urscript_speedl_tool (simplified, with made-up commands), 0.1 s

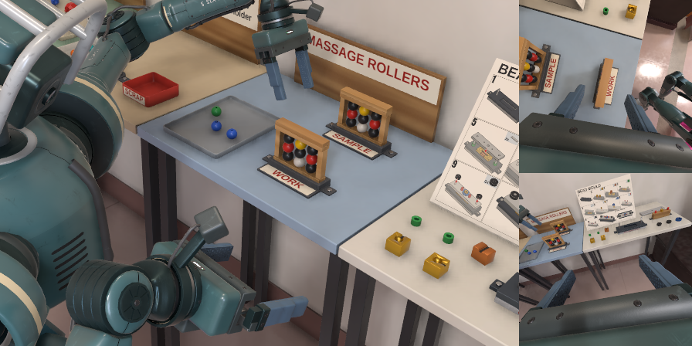R 22 546 619, 65 42 63, 69 0 -72, 110. L 94 631 1268, 29 91 -30, -69 -1 -72, 69. Base. Camera 820, 2 55 84, 100 -4 0

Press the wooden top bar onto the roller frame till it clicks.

halt
